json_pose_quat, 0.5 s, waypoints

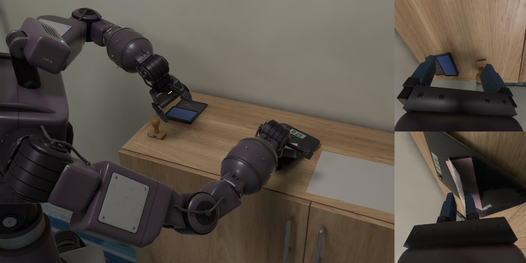R 817 47 60, 39 63 -67, -48 -48 -73, 20. L 559 274 120, 34 8 -94, -91 -23 -35, 94. Camera 232 -1045 940, 24 79 -56, 95 -32 -5
{"right": {"position": [0.817, 0.047, 0.060], "rotation": [0.398, -0.856, 0.319, -0.081], "gripper": 0.020}, "left": {"position": [0.559, 0.274, 0.120], "rotation": [0.137, -0.778, 0.603, -0.111], "gripper": 0.094}}

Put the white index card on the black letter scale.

{"right": {"position": [0.785, 0.015, 0.066], "rotation": [0.399, -0.856, 0.319, -0.081], "gripper": 0.060}}
